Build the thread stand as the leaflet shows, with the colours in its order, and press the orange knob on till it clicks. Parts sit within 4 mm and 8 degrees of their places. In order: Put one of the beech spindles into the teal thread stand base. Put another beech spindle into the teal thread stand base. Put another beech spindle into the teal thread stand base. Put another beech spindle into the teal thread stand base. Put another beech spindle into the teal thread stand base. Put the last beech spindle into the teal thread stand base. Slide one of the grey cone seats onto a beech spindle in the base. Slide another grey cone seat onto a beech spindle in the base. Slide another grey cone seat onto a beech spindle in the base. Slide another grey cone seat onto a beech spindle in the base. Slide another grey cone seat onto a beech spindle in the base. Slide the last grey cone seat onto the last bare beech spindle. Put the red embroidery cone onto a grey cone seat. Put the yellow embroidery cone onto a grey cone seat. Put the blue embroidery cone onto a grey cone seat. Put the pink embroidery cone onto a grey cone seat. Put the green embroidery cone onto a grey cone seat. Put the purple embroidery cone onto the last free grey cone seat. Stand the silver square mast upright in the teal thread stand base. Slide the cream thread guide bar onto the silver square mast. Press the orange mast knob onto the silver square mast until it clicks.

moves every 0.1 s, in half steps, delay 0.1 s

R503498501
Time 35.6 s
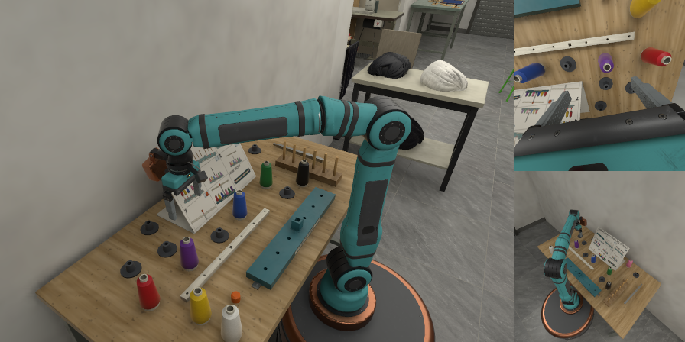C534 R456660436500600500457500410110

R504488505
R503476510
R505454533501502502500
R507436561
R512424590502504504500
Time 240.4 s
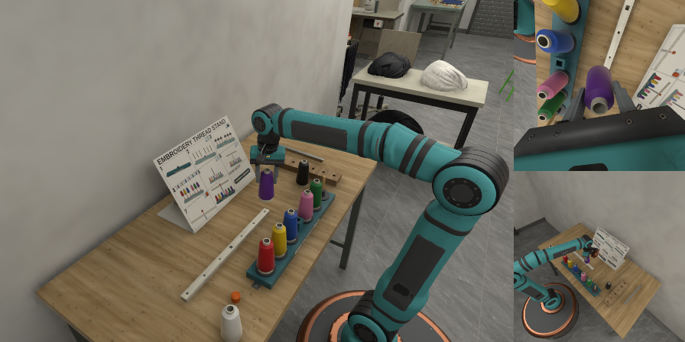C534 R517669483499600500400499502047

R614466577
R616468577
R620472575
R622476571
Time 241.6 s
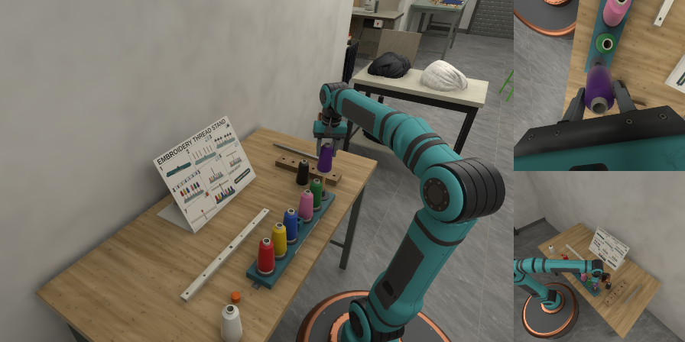C534 R571665516500600500400500502047

R502510498
hold
hold
hold
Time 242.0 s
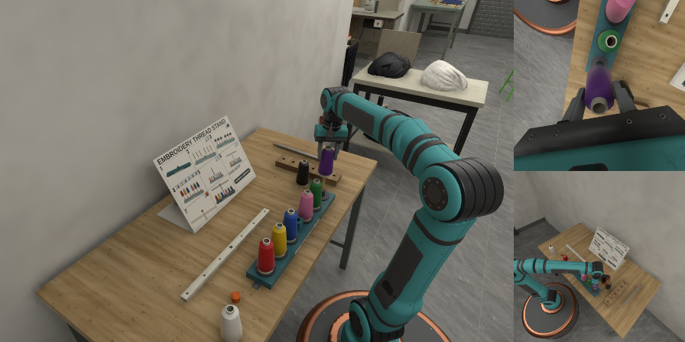C534 R572668516500600500400500502047

hold
hold
hold
R500496496
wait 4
R502514498
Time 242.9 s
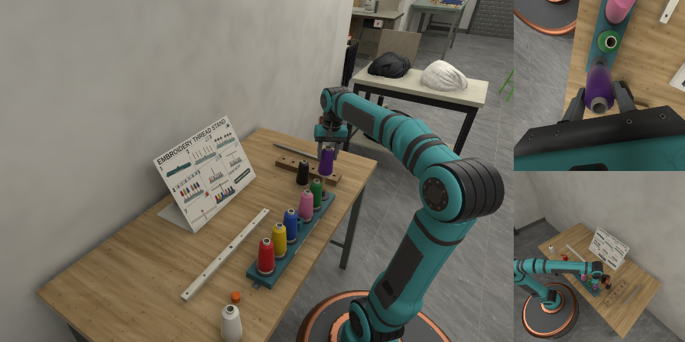C534 R571668516500600500400500502047

R502534498
R500566500
R500586500
R500592498
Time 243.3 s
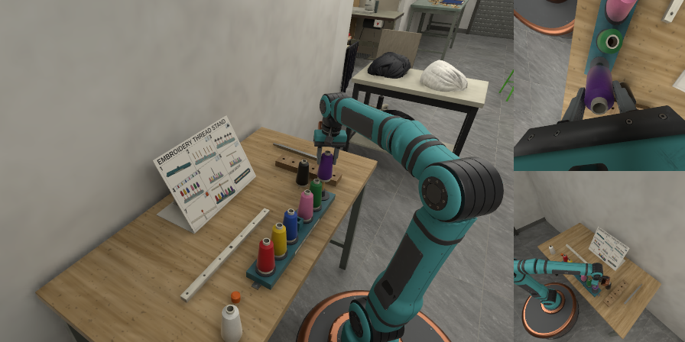C534 R571675516500600500400500502047

R502586496
R502568496
R502554498
R500534498
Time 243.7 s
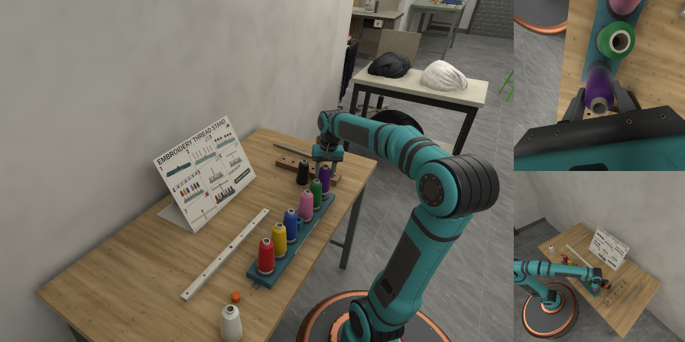C534 R571688516500600500400500502047

R500520498
hold
hold
hold
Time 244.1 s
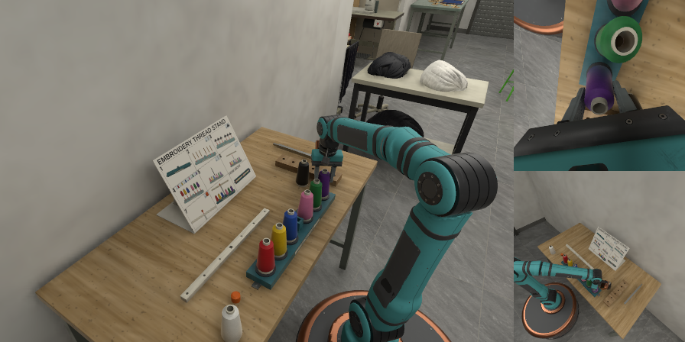C534 R571693516500600500400500502047

R502498498500500500512
hold
hold
hold
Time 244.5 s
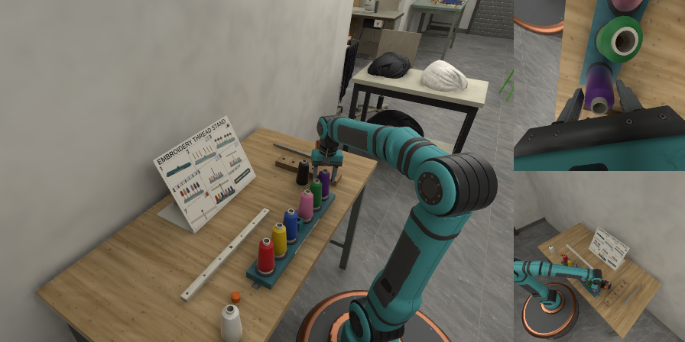C534 R571693516500600500400500502059

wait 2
R500482498
R500466498
R500440498
R502426500
R500424504500498500500
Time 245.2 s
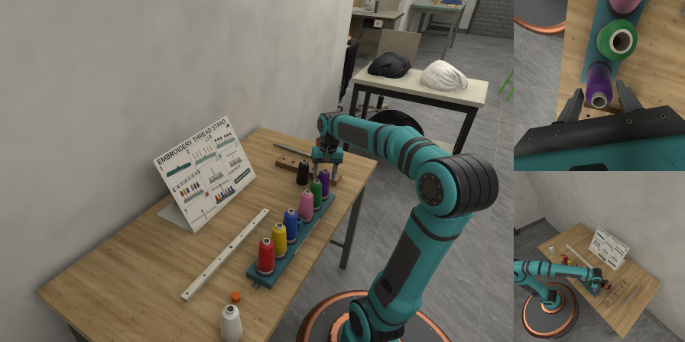C534 R571689516500600500400500502059

R496436514498494500500
R489460542496488500500
R481484572492482500496
R475508602490476500500
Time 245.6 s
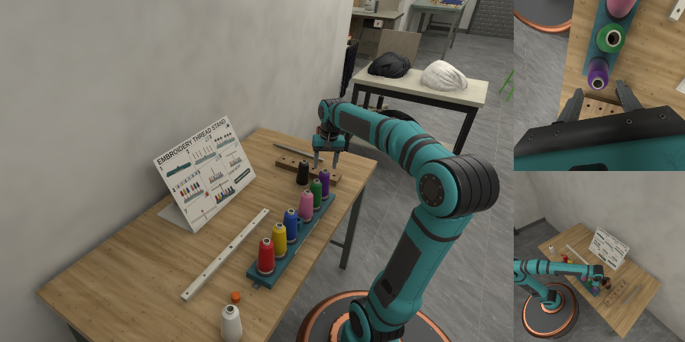C534 R571678518500600499400500499059

R472522615488470498492
R471530620486464497500
R470534621484462496495
R471536621484460497500
